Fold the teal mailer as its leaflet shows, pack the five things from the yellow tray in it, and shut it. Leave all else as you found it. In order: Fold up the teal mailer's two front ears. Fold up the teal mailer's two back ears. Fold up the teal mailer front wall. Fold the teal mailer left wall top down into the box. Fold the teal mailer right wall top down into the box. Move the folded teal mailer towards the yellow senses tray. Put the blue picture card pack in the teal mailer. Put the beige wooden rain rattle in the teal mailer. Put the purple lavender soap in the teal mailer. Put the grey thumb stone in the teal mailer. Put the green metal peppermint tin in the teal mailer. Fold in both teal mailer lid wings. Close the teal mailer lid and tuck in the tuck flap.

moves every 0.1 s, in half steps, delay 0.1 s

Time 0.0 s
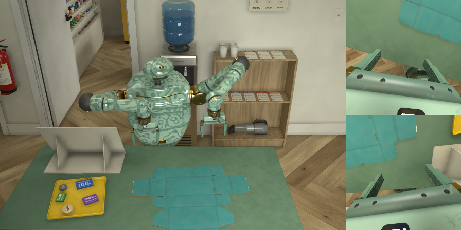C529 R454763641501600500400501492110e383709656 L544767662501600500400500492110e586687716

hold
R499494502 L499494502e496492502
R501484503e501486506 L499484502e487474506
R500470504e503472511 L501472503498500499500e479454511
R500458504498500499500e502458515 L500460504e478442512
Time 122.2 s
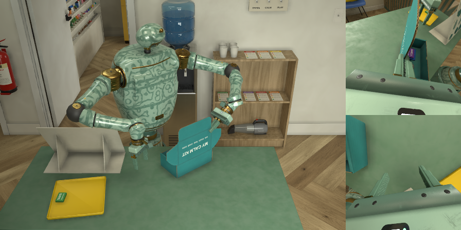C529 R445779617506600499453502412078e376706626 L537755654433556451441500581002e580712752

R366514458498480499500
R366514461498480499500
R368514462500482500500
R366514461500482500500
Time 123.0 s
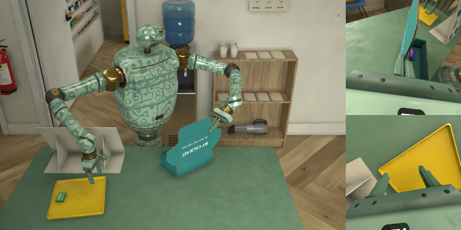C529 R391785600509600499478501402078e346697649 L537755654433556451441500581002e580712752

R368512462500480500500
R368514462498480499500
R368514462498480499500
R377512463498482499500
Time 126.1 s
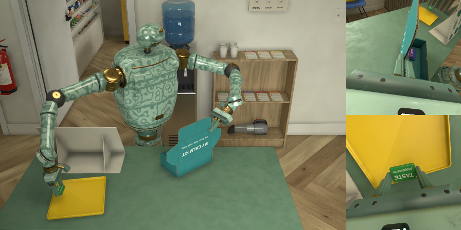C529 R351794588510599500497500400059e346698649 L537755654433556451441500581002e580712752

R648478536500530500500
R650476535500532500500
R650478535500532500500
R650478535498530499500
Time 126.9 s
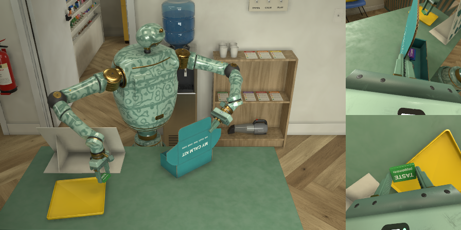C529 R411785603509599495455500411059e353702641 L537755654433556451441500581002e580712752

R646478535500532500500e580532437
R646478535500532500500e595528435
R643482543500530500500e604526440
R639484549498526499500e611520447
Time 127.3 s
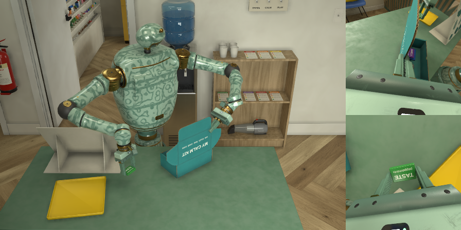C529 R438781609508599494439500421059e367707631 L537755654433556451441500581002e580712752

R630490560499522497500
R625494569501518498500
R618498576501514498500
R613500580500512500500
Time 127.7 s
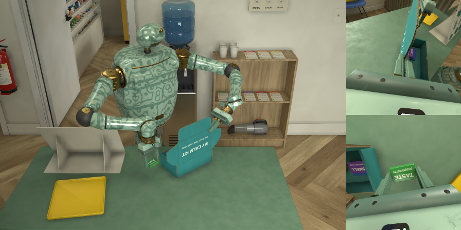C529 R468779623507599492426500433059e397712621 L537755654433556451441500581002e580712752

R612500582498512499500
R608502580499510497500
R595520571501508498500
R577542558501506498500
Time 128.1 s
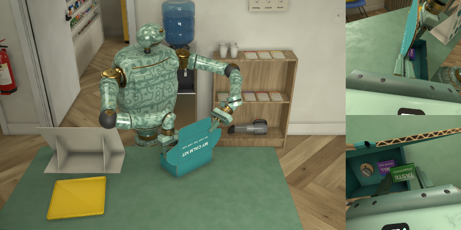C529 R489779637506599491421500438059e417714621 L537755654433556451441500581002e580712752

R546574536
R515594514
R499580502
R496548500
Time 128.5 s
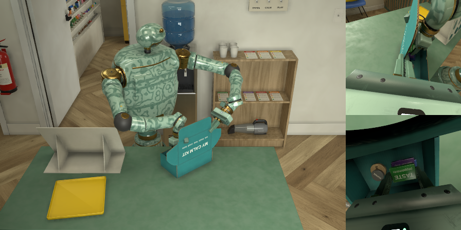C529 R500795646506600492420500441059e430725627 L537755654433556451441500581002e580712752

R497520498
hold
hold
hold
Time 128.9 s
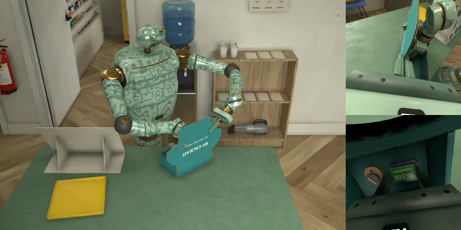C529 R499799646507599492420501440059e430727628 L537755654433556451441500581002e580712752

Re511476493
Re525450487
Re531436489
Re533436492
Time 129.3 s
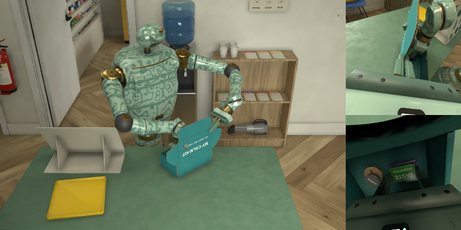C529 R500799646507599492420501440059e432722626 L537755654433556451441500581002e580712752

R499500497e537434497
Re537438502
R499500497e530452505
hold
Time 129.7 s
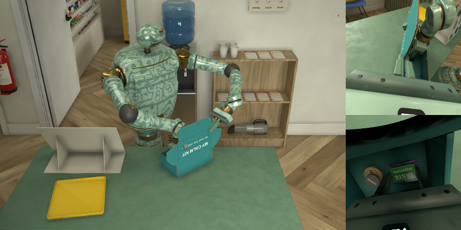C529 R500799646507599492420501440059e440706626 L537755654433556451441500581002e580712752

R498500499499502502500
hold
hold
R500500500500500500515
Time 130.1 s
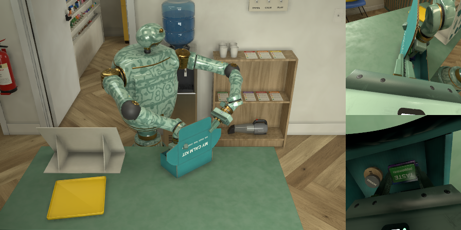C529 R499799645506599492419500441059e441705626 L537755654433556451441500581002e580712752

hold
R500496500
R500458500
R498412499498498499500
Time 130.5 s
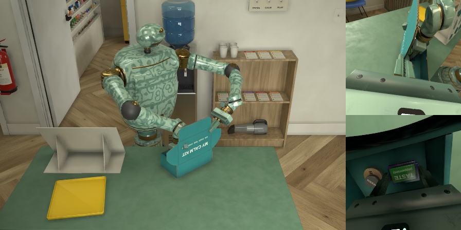C529 R499798645506600492419500441074e440704625 L537755654433556451441500581002e580712752

R488394493497486493500
R475404484499470487495
R461430476499454478500
R454452469496442472500
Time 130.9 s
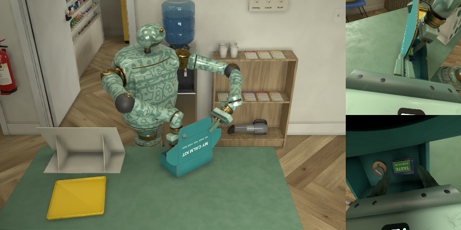C529 R497781644512599491426503433069e432693622 L537755654433556451441500581002e580712752

R447468467496436469500
R446470469496436469494
R446470469496436469500
R444470469496436469500
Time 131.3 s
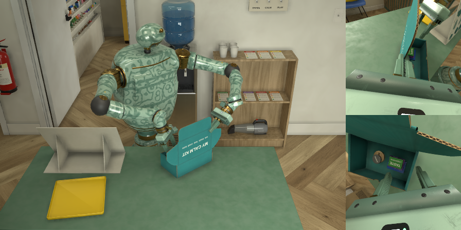C529 R487772637535594499462513408063e404694618 L537755654433556451441500581002e580712752

R443472471496436469500
R444470472496434469494
R445470470496434469500
R446470469497434467500
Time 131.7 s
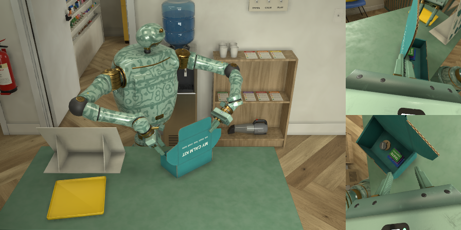C529 R475766631552584516510513401057e379697624 L537755654433556451441500581002e580712752

R460472454498438466500
R481474436500442462500
R522484417505460465500
R562496404511482471497
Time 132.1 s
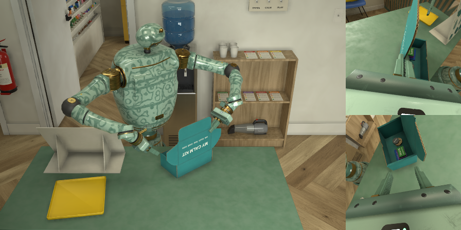C529 R467760621559571539552503415057e372701627 L537755654433556451441500581002e580712752

R587506406514496478500e613566470
R596512419512500481500e625582482
R591520467510502488500e601578497
R586526521e563562509
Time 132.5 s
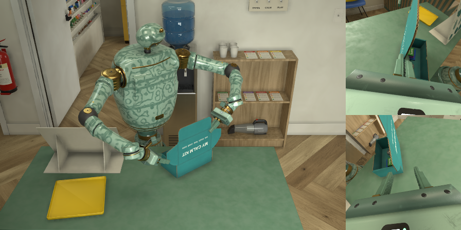C529 R484761600567555550560500420054e398717622 L537755654433556451441500581002e580712752

R559520534501502498500e527540510
R525508520
R504500505
hold
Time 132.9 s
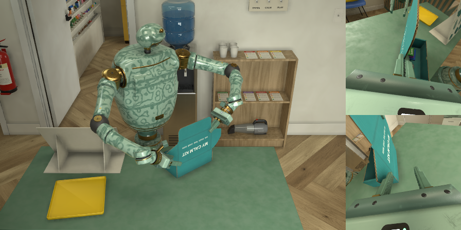C529 R494764604568553551559500420054e402722623 L537755654433556451441500581002e580712752

hold
R488498516e477508507
R473498535500502500500e449514513
R467498548e437510515
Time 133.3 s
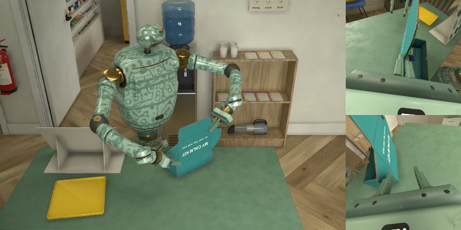C529 R493764605568553550559500419054e400723623 L537755654433556451441500581002e580712752

R473498554e442502513
R487500555e459498509
R499500558
R513498555
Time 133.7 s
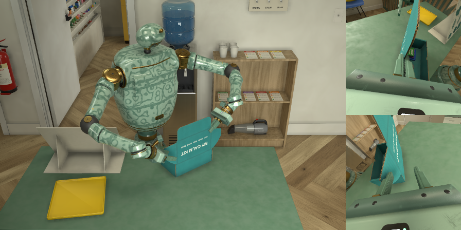C529 R488764616569553549558500419054e389724626 L537755654432556453443500582002e580712752

R520498550
R529498544
R532500539501500498497
R536498530
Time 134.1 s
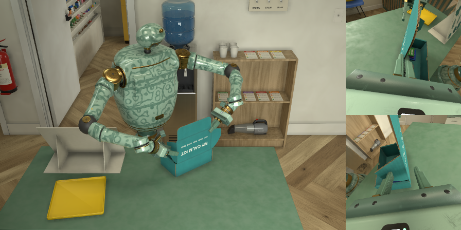C529 R491764626569553550559500419054e388724626 L537755654432556453443499582002e580712752

R538500522500500500490
R539498513
R537500509500500500487
R528498504
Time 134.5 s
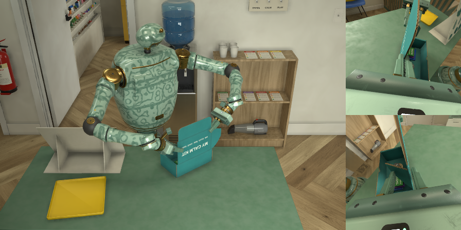C529 R499764631569553550559500419041e393726626 L537755654432556452441499581002e580712752

R521498501500502500484
R511498497
R505500496
R502500497500500500497
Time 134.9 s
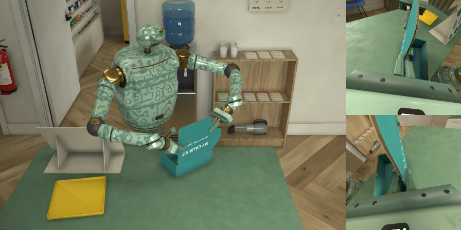C529 R504764631569553550558500419013e397727625 L537755654433556452441499581002e580712752

hold
hold
R500500500500500500495
R500500500500500500495
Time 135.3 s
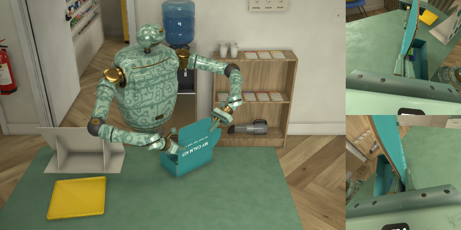C529 R504764630569553550559500419010e398727625 L537755654433556451441500581002e580712752

hold
hold
L499500502500500500518
hold
hold
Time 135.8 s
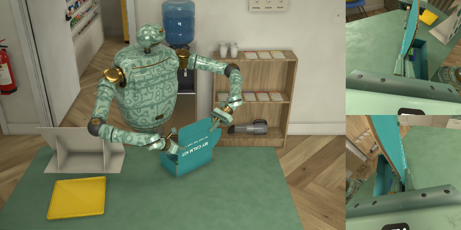C529 R504764630568553550560500420008e398727625 L537755654433556452441500581007e580712752

R500500500 L500498500
L510490506498500499521
L538468526
L565454539500500500510
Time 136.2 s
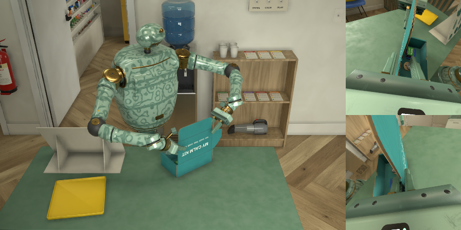C529 R504764630569553550559500419008e398727625 L537755654433556451441500581041e580712753

L584458531499500502500
L594474512e499516509
L599490496498502503500e490538486
L582512485e484550466
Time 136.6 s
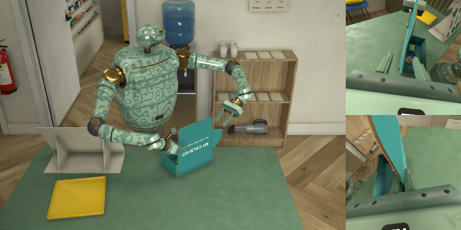C529 R504764630569553550559500419008e398727625 L553747660433555451441501581051e582710759

L535544475498500503500e476558459
L489574469499498502504e475560465
L464584475
L459574491
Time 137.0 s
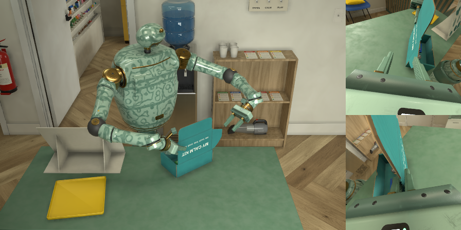C529 R504764630569553550559500419008e398727625 L561757655431553450442500581055e576724751

L467540515500500500500
L470512533
L465502542
R500500500500502500500 L455500538
